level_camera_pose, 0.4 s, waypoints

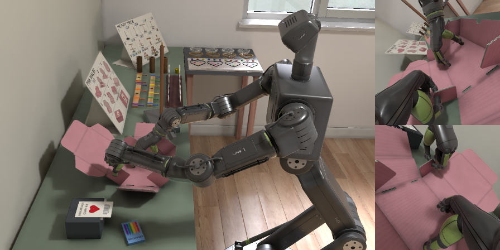R -134 959 1379, -1 100 -1, -96 -1 -27, 84, tips 15 -3 125, 21 98 126, 4 95 125, -12 99 122, -28 99 105. L -236 914 1245, -26 96 11, -1 11 -99, 0, tips 18 -38 106, 19 -52 108, 6 -43 67, -10 -40 59, -21 -40 54. Base. Camera 1755, 2 49 87, 100 -4 0
R467740595499600499404499473084t500500500i500500500m500500500r500500500l500500500 L441728561474596511499511401000t500500500i500500500m500500500r500500500l500500500 B500500500

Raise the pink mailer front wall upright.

R467743595500600500404500473086i500501500m500503501 L444730561469595510498510401000t503478485i505521483m500499496r499498498l500498497
